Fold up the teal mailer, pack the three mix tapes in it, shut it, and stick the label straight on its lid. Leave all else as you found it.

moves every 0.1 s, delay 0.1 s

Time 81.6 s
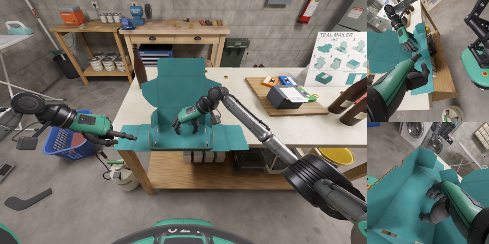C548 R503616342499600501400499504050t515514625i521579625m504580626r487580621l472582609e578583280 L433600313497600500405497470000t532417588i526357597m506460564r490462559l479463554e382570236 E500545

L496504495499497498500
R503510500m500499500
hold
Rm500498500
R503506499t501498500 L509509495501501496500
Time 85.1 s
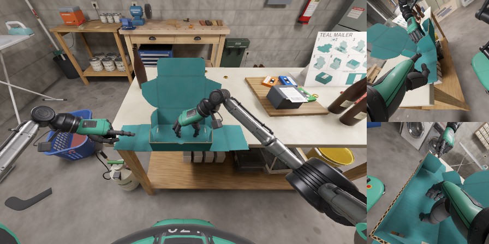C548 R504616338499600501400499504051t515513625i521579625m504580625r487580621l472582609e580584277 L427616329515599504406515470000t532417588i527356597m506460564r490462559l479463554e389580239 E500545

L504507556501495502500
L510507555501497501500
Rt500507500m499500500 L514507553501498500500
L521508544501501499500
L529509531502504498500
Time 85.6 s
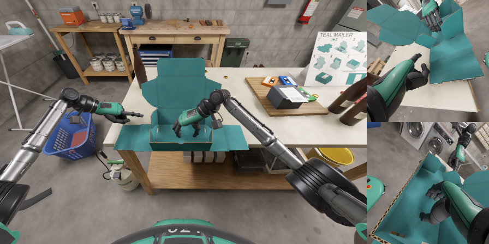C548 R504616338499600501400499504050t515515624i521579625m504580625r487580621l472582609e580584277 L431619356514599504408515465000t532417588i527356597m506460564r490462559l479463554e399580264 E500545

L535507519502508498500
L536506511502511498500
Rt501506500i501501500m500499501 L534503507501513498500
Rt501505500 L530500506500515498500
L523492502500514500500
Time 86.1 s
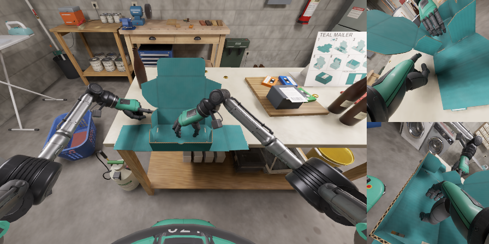C548 R504616338499600500400499504049t515515624i521579625m504580625r487580621l472582609e580584277 L448621363519598503404519482000t532417588i527356597m506460564r490462559l479463554e411579278 E500545

L514486497500512503500
L507485491500508504500i502500500
L502487488500504503500i502500499
Rm500499501 L500493489499501502500i503500499
hold
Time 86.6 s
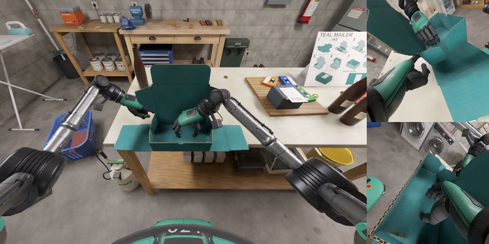C548 R504616338499600501400499504050t515515624i522580625m504579625r487580621l472582609e580584277 L453615359515599501401515497000t532417588i527357597m506460564r490462559l479463554e414577281 E500545

Ri499501500 L500501501i502498498
L500503505
Ri499500500 L499504508500500499500i502499500
Ri500499500 L498505510500500498500i500500501
Rt500505500 L497506511i499501501
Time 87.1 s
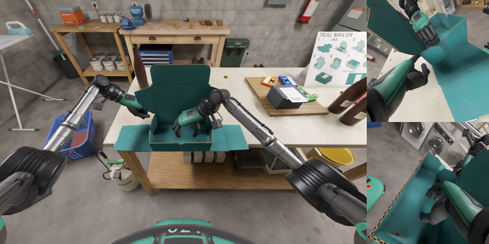C548 R504616338499600501400499504050t515514624i521580625m504579625r487580621l472582609e580584277 L453616361515599500401515496000t532417588i529355596m506460564r490462559l479463554e414576281 E500545

L497507511500500498500i498500500
L490507507501496499500
L481508501501490499500i499500500
L468508493500486500500
L457505487500484500500
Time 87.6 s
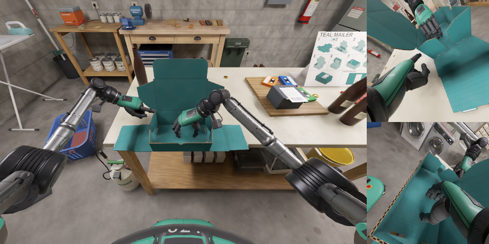C548 R504616338499600501400499504050t515514624i521580625m504579625r487580621l472582609e580584277 L447619363517598502402517488000t532417588i527356597m506460564r490462559l479463554e414576282 E500545

Rm499500500 L456501478500485499500
L463500469500486499500
L473501459500488499500
L481501452500489498500
L486500449500491498500
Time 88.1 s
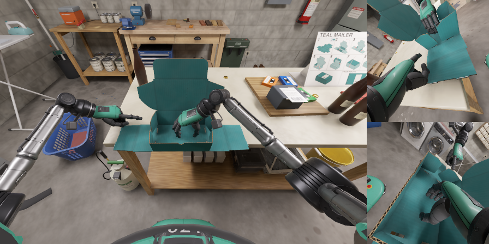C548 R504616338500600500400500504050t515514624i521580625m504579625r487580621l472582609e580584277 L429619347517598507409519464000t532417588i527356597m506460564r490462559l479463554e399582260 E500545

Rm500500501 L488500451500492498500
L491500465500494498500
L496501484
hold
hold
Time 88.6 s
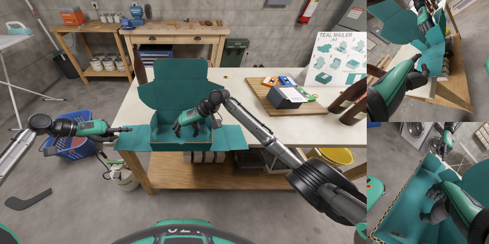C548 R504616338500600501400500504050t515515624i521580625m504579625r487580621l472582609e580584277 L424619330519598510414521454000t532417588i527356597m506460564r490462559l479463554e390582235 E500545

Ri500499500
hold
hold
L500501501
hold
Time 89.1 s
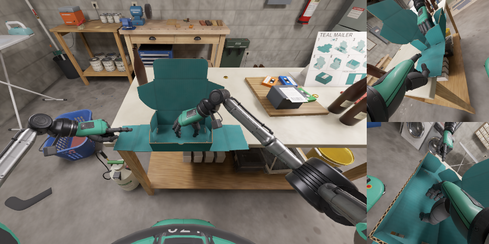C548 R504616338500600501400500504050t515514624i521580625m504579625r487580621l472582609e580584277 L424619330519598509414521454000t532417588i527356597m506460564r490462559l479463554e390582235 E500545

hold
L501501498500499500500
R501509500 L505502480500495500500
R501508500i501499501 L510504459500492500500
Rm500501501 L514505447500490500500
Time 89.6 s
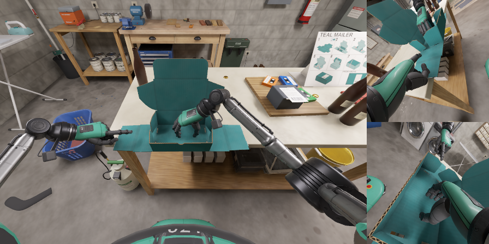C548 R504616338500600500400500504050t515514624i521579625m504579625r487580621l472582609e580584277 L425620324518598510416521450000t532417588i526356597m506460564r490462559l479463554e390582231 E500545

R501507499 L514505446500489499500
Rt500504500i500499500 L514505447499489499500
L513507450499489499500
L512517462501487499500
Rt500503500 L511528476502485498500
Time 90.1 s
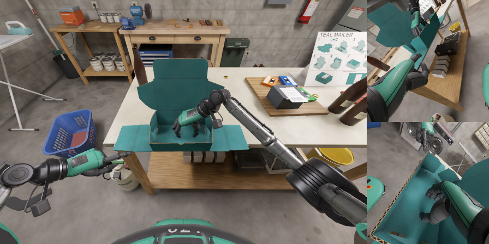C548 R504616338499600500400499504049t515515625i521579626m504579626r487580621l472582609e580584277 L431623297517598514428522435000t532417588i526356597m506460564r490462559l479463554e399580197 E500545

L512536487503483497500
Ri500499499 L511537494503483497500
L508529504502487498500
L505517515502492499500
Rt500502500i500501500m501500500 L502506524
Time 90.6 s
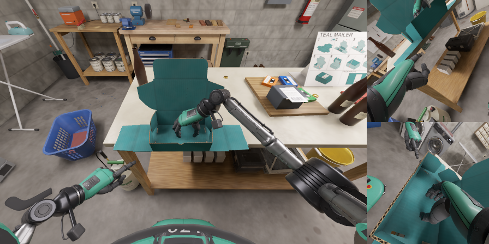C548 R504616338499600501400499504048t515515625i521578625m504580626r487580621l472582609e580584277 L436638294516596523448528419000t532417588i526356597m506460564r490462559l479463554e417582184 E500545

L501500527
L500496523
L500493517
L500485511500503500500e494505511
Rt500501499 L499476509500506500500e488502512
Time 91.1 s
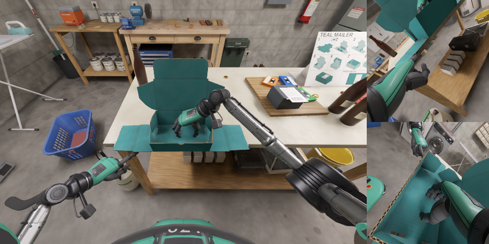C548 R504616338500600500400500504049t515515624i521579625m504580625r487580621l472582609e580584277 L437637305515596524449529419000t532417588i526356597m506460564r490462559l479463554e416588192 E500545

Rm499500500 L498473511500511500500
Rt500501500 L497474514500515500500
L498477515499517500500i500497496
L499480515499519500500i500496495
Ri500501501m500500501 L500485517500519500500i500496495
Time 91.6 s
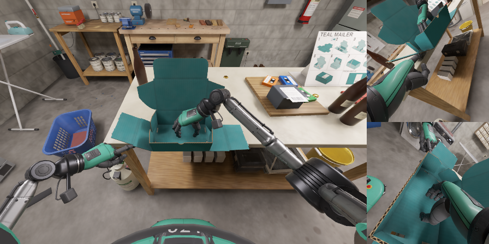C548 R504616338499600500400499504049t515515624i521579625m504579625r487580621l472582609e580584277 L436625310520596519431528433000t532417588i527357598m506460564r490462559l479463554e405588202 E500545

L500489519500519499500i500496495
L500491520500519499500i501496495
L501492521500520500500i501497495
L503492522500519500500i501497495
L504491523499519500500i501497495
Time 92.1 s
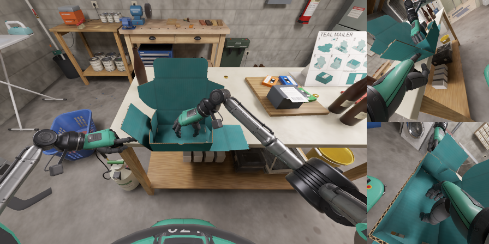C548 R504616338499600500400499504049t515515624i521578626m504579625r487580621l472582609e580584277 L437619320526596512412528461000t532417588i527355595m506460564r490462559l479463554e395587223 E500545

Rt501501501i501502500 L506490524499519500500i500499498
L508488525500518500500i499501502
Rm501501500 L510484524500517500500i498503505
Ri500502500 L512480522500515500500i497504506
L514476517500511500500
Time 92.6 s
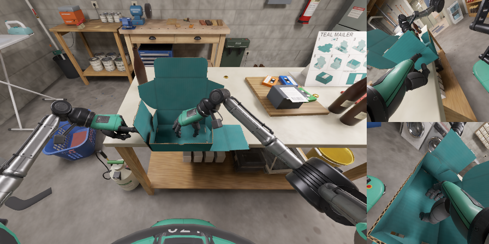C548 R504616338500600500400500504049t515515625i522580626m504579625r487580621l472582609e580584277 L441613331528596502404528491000t532417588i527358599m506460564r490462559l479463554e396584248 E500545

L514474511500506500500i499499500
Rt501500500i499501500 L512475505i501495494
L509480501i502496495
Rt500499499m499500500 L505489500i503496495
Ri499500499 L502496501i503496495
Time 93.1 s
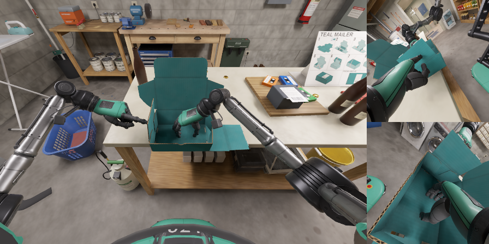C548 R504616338500600500400500504049t515515625i521580626m505580625r487580621l472582609e580584277 L447601335528596500404528499000t532417588i526359601m506460564r490462559l479463554e398582259 E500545

Li503496495
Li502496495
Rt501500501 Lt498515517i497520516m500502516r500503516l501503512
Ri501499501m500501501 Lt488559536i492569526m499476553r499482552l500495539
Lt486574533i492567523m499455556r497448559l496469553
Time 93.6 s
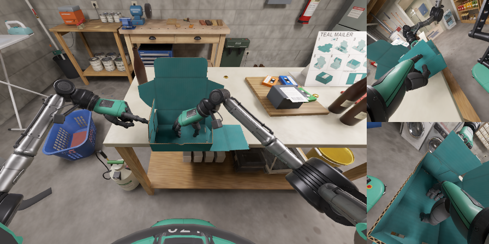C548 R504616338500600500400500504050t514514624i520580625m504579625r487580621l472582609e580584277 L447601335529596500404529499000t531425597i527368609m506463574r490466569l479466562e398582259 E500545

Lt488566518i495546507m499445538r498441541l496436536
R501507500t502500500 Lt492544502i498515504m499462511r499453512l495441509
Lt496526498i500478502m500476502r500478502l495464493
Li501469499m500482499r500488500l498487494
Li501473496m500481498r500492499l499494497
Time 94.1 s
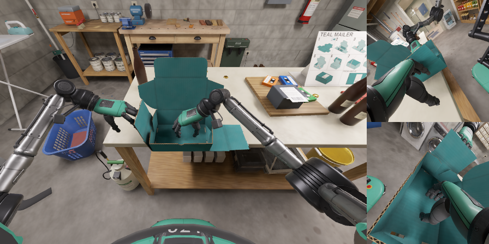C548 R504616338499600500400499504050t515514624i521579625m504579625r487580621l472582609e580584277 L447601335528596500404528499085t515508624i520414628m504402626r488400623l472400605e398582259 E500545

Rt501500501 Li501488497m500483498
Lt500501500m500488498r500497499
L502498501t500491502i500507501m500506501r500504500l500504502
L507495502500501499500t500491501i500508501m500513501r500505500l500504502
L512491504500501498500i500507501r500505500
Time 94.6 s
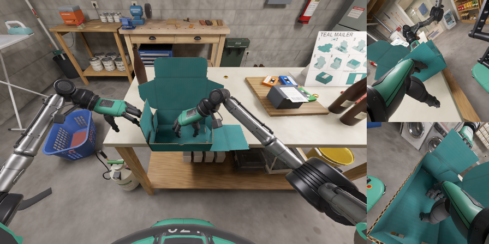C548 R504616338500600500400500504049t515514625i521579626m504579625r487580621l472582609e580584277 L448600335528596500404528499096t515507624i521400625m504389625r488396622l472399604e398582259 E500545

Rm499502501 L514490504500500497500t500498500m500506501r500505500
Ri499499500 L514489504500500497500i500501500m500506500r500504500l500499500
Rt501499500 L514489504500500497500t500497501m500501500l500502501
L515490504t500492501i500502500m499500500
L516493504t500501500i500499500m500501500
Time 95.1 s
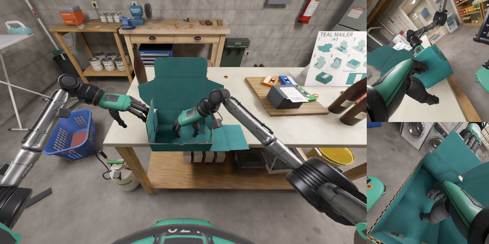C548 R504616338500600500400500504049t515514625i521579626m504579625r487580621l472582609e580584277 L454595336533594500406533500083t515501625i521404626m504402625r488403621l472401605e401582262 E500545

Rt502499500 L517496503i500499500
L517498502499500502500t500504499l501501501
L515500501
Rt502500500i501500500m500503501 L509501501500500501500i500496499
L504501500
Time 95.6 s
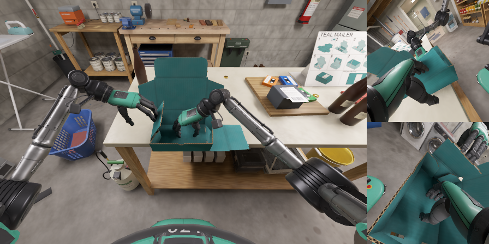C548 R504616338499600500400499504049t515514624i521579626m504579625r487580621l472582609e580584277 L462593337531595499405531499081t515502624i521407626m504405625r488403621l473404606e404582266 E500545

Li500494499l499498499
Rt502500500 Li501494499m499498500
Ri500501500 Li501493498
Ri500501499 L503501501t500494500i500502499m500505500r500505500l500505502
Rm500504500 L506502501500500501500t500489500i500509500m500511500r500511500l500510502
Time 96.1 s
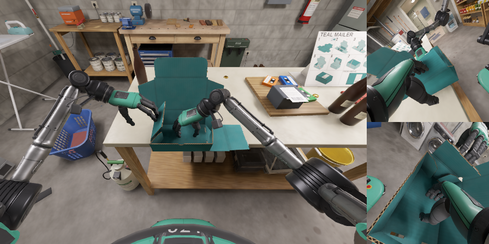C548 R504616338499600500400499504050t515514624i521579625m504579625r487580621l472582609e580584277 L462593337531595500405531500082t515502624i521406625m504404625r488403621l472405607e404583266 E500545

L509504501t500488500i500513500m500512500r500512500l500512502
Rt502500500i500500501 L509505501500500502500t500488500i500513500m500512500r500512500l500510500
Rm500503501 L509506501t500496500i500501500m500501500l500503499
L509506500t501485499i500506500m500503500r500506500l500501499
L510507500t502473495i500512498m500506499
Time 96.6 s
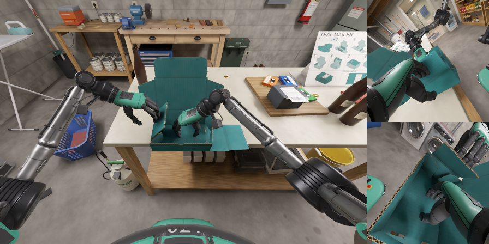C548 R504616338499600500400499504050t515514624i521579625m504581625r487580621l472582609e580584277 L466594337530595500405530500052t515487624i521421625m504419625r488419621l473419609e405583266 E500545

Rm500502501 L510507500500500500500t502468492i500516497m500509498
Rt501500501 L509508500500500499500t499508501i500496501m500500501
Rm500501501 L508509501i500490502
L507508501499500499500m500494503
L507508501499500499500i500490501m500495502
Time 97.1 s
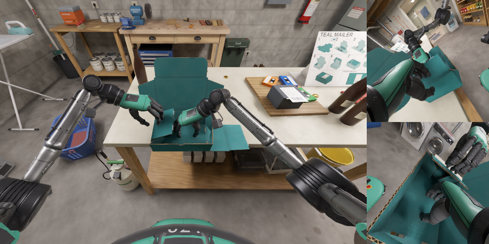C548 R504616338499600500400499504050t515514624i521579626m504580625r487580621l472582609e580584277 L470596337532595500405532500037t515479624i521430624m504425624r488422621l473420609e407585266 E500545

Rm499501501 L508509500499500499500i500490501m500495502
L508509501499500499500i500489501m500494502
Ri499501500 L507510501i500491501m500493502
L505509502500500500500m500491503
Ri500501499 L503509502i500503500m500489504
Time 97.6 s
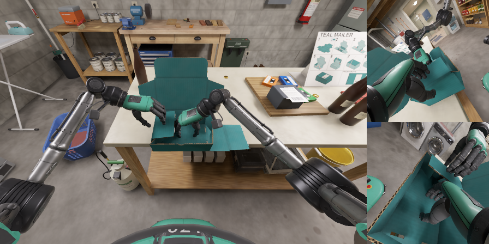C548 R504616338499600501400499504050t515514625i521579626m503580626r487580621l472582609e580584277 L473597338535594500406535499045t515483624i521418625m504428623r488422621l473420609e409586266 E500545

Rt502501500 Li500505500m500488504
Ri500501500m500501500 Lm499488504
Rm501501500
Ri500500501 Li500501500
hold
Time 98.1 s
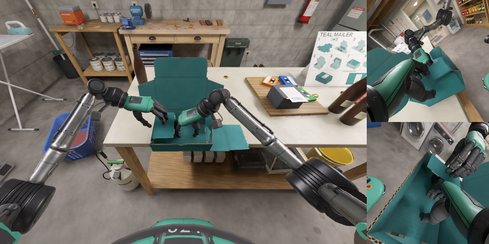C548 R504616338500600501400500504051t515514624i521580625m504580625r487580621l472582609e580584277 L473598338536593501407536499049t515483624i521422625m504416627r488422621l473420609e409586266 E500545

Rm500500501 Lm500503500
R503503499t502495500i500504500m500505501r500505500l500505500 Lm500507498
R507493498t502488500i501512499m500512500r500510500l501507500 L500503501m500508498
R511479497499502500500t502480500i501519499m500518500r500514500l500511498 L500501501m500507498
R514462498500505500500t499482500i500517500m500519499r500513500l500511496 L500500500m500506499
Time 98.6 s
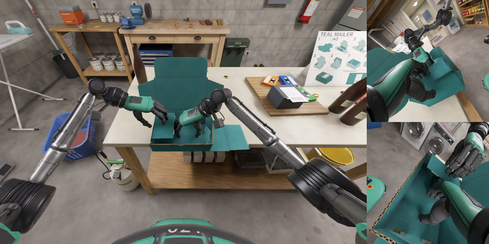C548 R506614337500600500400500504066t517507625i521588625m504589626r487587621l473589609e581584276 L473598337536593500407536500048t515484624i521423625m504419626r488422621l473420609e409586266 E500545

R516454497500508500500t498484498i500511500m500515499r500516500l500511495 Lm500505499
R517452497500509500500t498492498i499505499l499511495 L499501500m500504500
R515460497499511501500i500504499m500503500r500508500l500507497 Lm501503500
R511475498498514502500
R507489498498517504500
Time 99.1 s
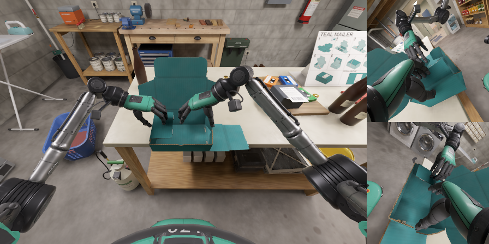C548 R513592336498600500402498520096t515488623i521605624m504607625r487607622l472604602e588579277 L473598338535594500406535499046t515484624i521423626m504424625r488422621l473420609e409586266 E500545

R504497499498518505500
R503499499498518505500l499502499
R503500499498518505500 Lm500501500
R504500498498519505500
R504500498498519505500 Lm500501501
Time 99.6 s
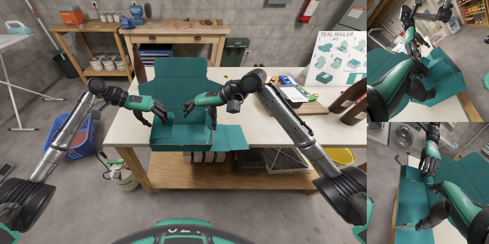C548 R515591335489599498414491550096t515488623i521606624m504606625r487607622l472604602e592582270 L473598338535594500406535499045t515484624i521423626m504424625r488422621l473420609e409586266 E500545

R503500499499519505500
R504500499499519505500 Lm500500501
R504500498498518505500
R504499498498518505500
R503500499498519505500
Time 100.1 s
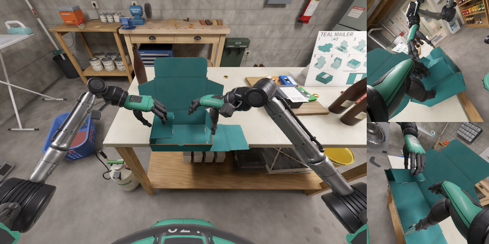C548 R517590334479598501437486576096t515488623i521606624m504606625r487607622l472605602e595585263 L473597338535594500406535499046t515484624i521423626m504424625r488422621l473420609e409586266 E500545

R503500499499519505500
R503500498499518505500 Lm500499500
R503500498498518505500
R503500498498519505500
R504500498498519505500 Lm499499501
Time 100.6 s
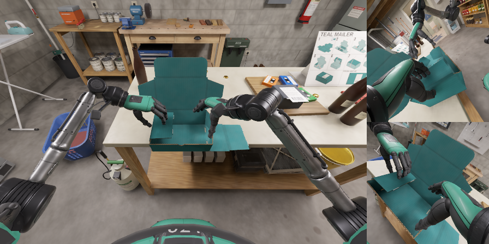C548 R518590333471595506467484593096t515488623i521606624m504606625r487607622l472605602e594589256 L473598338535594500406535499046t515484624i521423626m504423625r488422621l473420609e409586266 E500545

R503499498499518505500
R503499498498518505500
R503500498498518504500
R503500499498516504500
R502501499499512503500 Lm500499501
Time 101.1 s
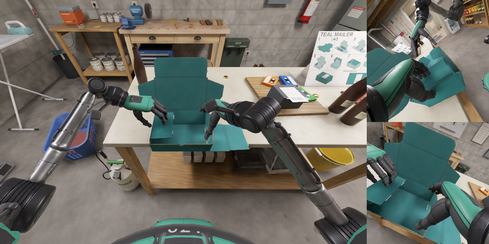C548 R520590333466593514500485599096t515488623i521606624m504606625r487607622l472605602e590594252 L473598338535594500406535499046t515484624i521423626m503423625r488422621l473420609e409586266 E500545

hold
hold
hold
Lm501500500
Rt500495498i500506497m500503498r500501499
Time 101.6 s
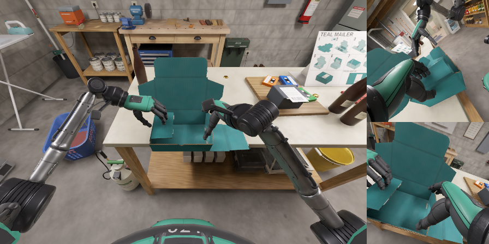C548 R520590332465592516508486599096t515488623i521606624m504606625r487607622l472605602e588595250 L473598338535594500406535499046t515484624i521423626m504422626r488422621l473420609e409586266 E500545

Rt499487494i500516491m500511494r500507496l500503498
Rt499481489i500520486m500518488r500513492l499509493
Rt500482487i500520485m500519487r501515490l498517486
Rt499489490i500510491m500512490r501515488l498517484
Rt501494493m500507494
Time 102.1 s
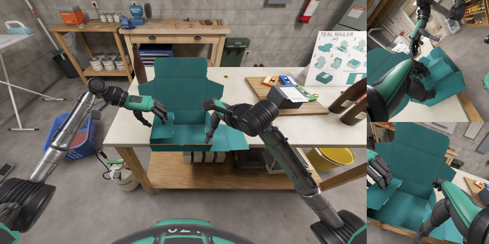C548 R520590332465592516508486599096t514466609i521630608m504627611r488624611l470619591e588595250 L473598338535594500406535499046t515484624i521423626m504422625r488422621l473420609e409586266 E500545

Rr500507494l499506493
Rl499504495
R500505499 Lm499500500
R500518498
R500527497500501500500l500501499
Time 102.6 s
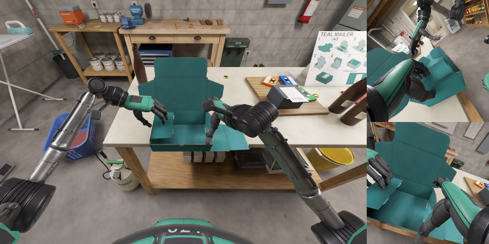C548 R520591332465592516508486599096t515464606i521630607m504630608r488631605l469625584e588595250 L473598338535594500406535499046t515484624i521423626m504422625r488422621l473420609e409586266 E500545

R500527497 Lm500501500
R500521499
R500516501
R500511502
R500509502
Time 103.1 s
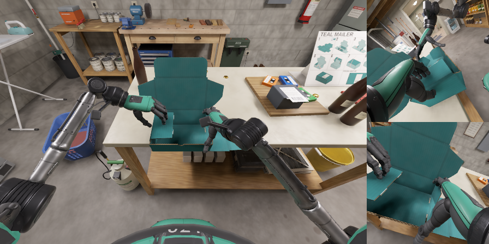C548 R520602332465592517509485599096t516463606i521630607m504630608r488632603l469625583e589597243 L473598338535594500406535499046t515484624i521423626m504422625r488422621l473420609e409586266 E500545

R500509503 Lm500501501
R500509504t498500500r499497502
hold
R500503502t497501500 Lm500499501
hold
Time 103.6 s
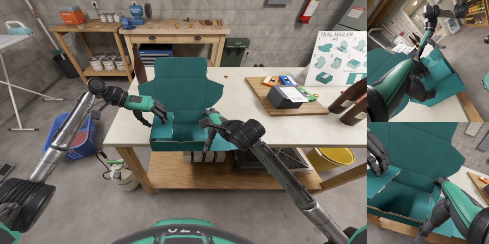C548 R520605333465592516508486599096t516463606i521630607m504630608r487631604l469625583e589597242 L473598338535594500406535499046t515484624i521423626m504424625r488422621l473420609e409586266 E500545

hold
R500502501499500500500i500497502m500498501r500498502l501498502
R501502501t500501501i500491507m500492506r500493506l502494507
R501500502498499500500i500487510m500488510r501488510l502491510 Lm500499500
R502497502i500488509m499489509r501488509l502492509
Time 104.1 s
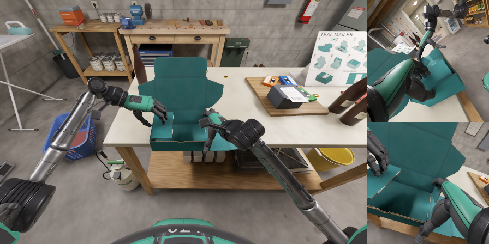C548 R520605333465592515508487599096t515463605i521624612m505626612r487627608l471621588e589597243 L473598338535594500406535499046t515484624i521423626m504423625r488422621l473420609e409586266 E500545

R502497501498500500500i500488508m499488508r501488509l501490509 Lm500498501
R502498500i500490506m498486508r501487508l500489508
R501498499498500501500t500505504i500499500m498498500r501494504l500497503 Lm500498501
R501498499t500507505i500500499m498501498r502496502
R501498499498501500500t500508506i500500499m498502498r502495502l500499500
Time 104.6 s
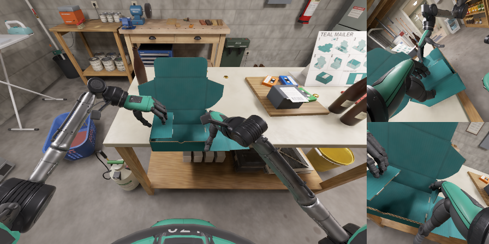C548 R521603333465593513508489599096t515466608i521611621m506613621r486616618l472609599e589596244 L473598338535594500406535499046t515484624i521423626m504423625r488422621l473420609e409586266 E500545

hold
R501498500499501500500
R501498499499501501500
R501499500t500502502
hold
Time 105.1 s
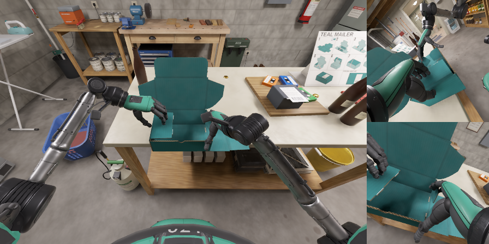C548 R521603332465593512509491599096t515471612i521610620m506613620r485614618l472607600e589596245 L473598338535594500406535499046t515484624i521423626m504422625r488422621l473420609e409586266 E500545

R501500500
Rt500502501i500498502m498500501r502495502l500499501
Rt500505503i500496503m498498502
R500500500499500500500t500506503i500495503m498497502r502495502 Lm500501500
Rt500508503i500493502m498495502
